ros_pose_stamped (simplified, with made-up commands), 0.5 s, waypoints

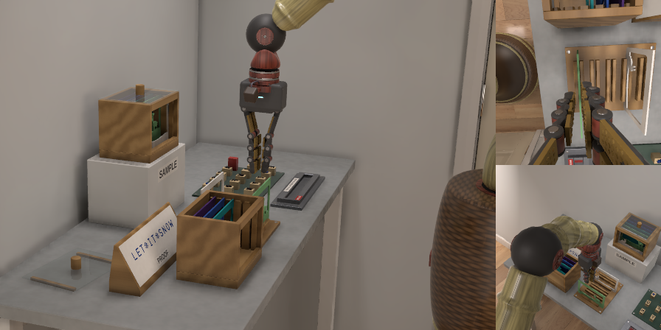R 564 156 172, 0 0 -100, 100 6 0, 8. Base. Camera 13 1742 663, 33 -90 -28, -94 -35 3
pose: {position: {x: 0.5638, y: 0.1559, z: 0.1723}, orientation: {x: 0.686, y: 0.728, z: 0.002, w: 0.002}}
gripper: {position: 0.0080}
base: {forward: 0.0000, left: 0.0000, turn_left: 0.000}

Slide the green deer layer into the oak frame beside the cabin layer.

pose: {position: {x: 0.5637, y: 0.1489, z: 0.1647}, orientation: {x: 0.686, y: 0.728, z: -0.001, w: 0.004}}
gripper: {position: 0.0090}
